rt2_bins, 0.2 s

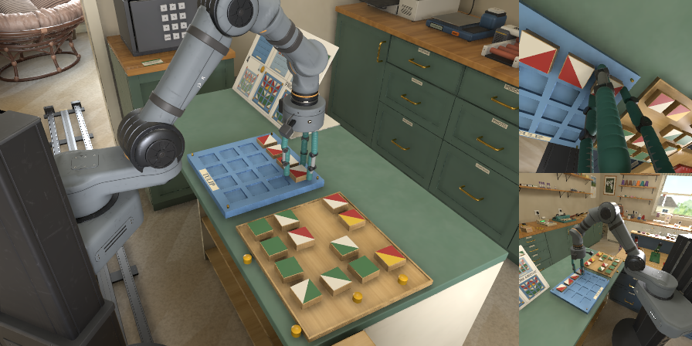R 459 -345 41, 1 0 -100, 53 -85 0, 54. Base. Camera -411 -568 671, 76 29 -58, 36 -93 0

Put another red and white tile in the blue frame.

0 128 128 126 128 128 128 167 128 128 128
